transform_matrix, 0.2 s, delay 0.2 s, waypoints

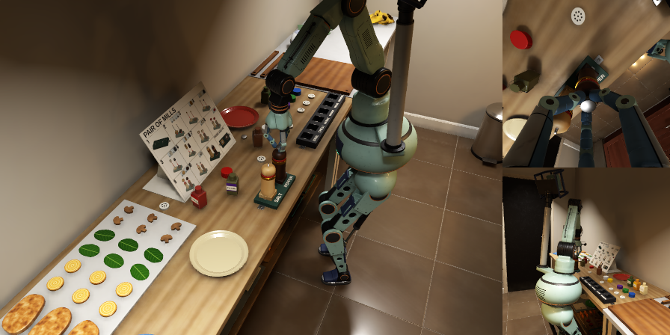R 343 267 171, 0 0 -100, -98 21 0, 18, tips 0 -10 146, 12 7 146, -23 14 145. Base. Camera 377 1540 1088, 4 -78 -63, -100 -4 -1
matrix: -0.211 -0.977 -0.002 0.343 -0.977 0.211 0.002 0.267 -0.002 0.002 -1.000 0.171; gripper: 0.018; thumb: 0.000 -0.010 0.146; index: 0.012 0.007 0.146; middle: -0.023 0.014 0.145
base: 0.000 0.000 0.000

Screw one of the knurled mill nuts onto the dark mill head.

matrix: -0.918 -0.397 -0.008 0.334 -0.397 0.918 0.004 0.265 0.005 0.007 -1.000 0.171; gripper: 0.003; thumb: -0.001 -0.002 0.142; index: 0.000 0.004 0.140; middle: -0.008 0.005 0.138
base: -0.001 0.001 -0.001
